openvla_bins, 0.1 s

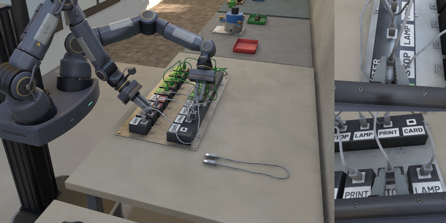R -79 -15 1379, 74 67 10, -32 48 -82, 15. L 133 -58 1450, -20 97 -16, -95 -15 29, 13. Base. Camera 754, 0 -86 -50

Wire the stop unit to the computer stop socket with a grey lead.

128 130 129 128 128 128 0 128 130 129 128 128 128 0 128 128 128
